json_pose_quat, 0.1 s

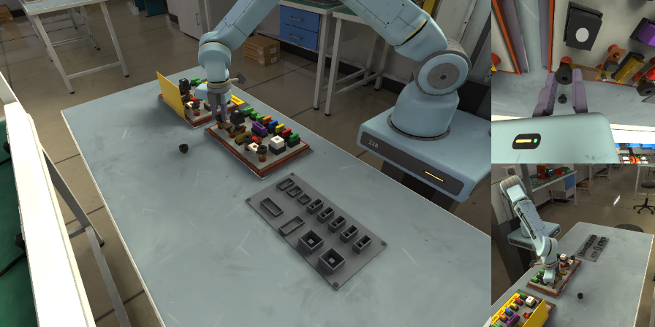R 502 -368 65, 0 0 -100, -45 89 0, 24. Base. Camera 871 320 533, -41 -64 -65, -81 58 -6
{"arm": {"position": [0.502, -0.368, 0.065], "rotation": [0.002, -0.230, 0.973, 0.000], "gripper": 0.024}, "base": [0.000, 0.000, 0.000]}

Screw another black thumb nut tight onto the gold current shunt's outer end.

{"arm": {"position": [0.507, -0.367, 0.064], "rotation": [0.002, 0.017, 1.000, -0.001], "gripper": 0.000}}
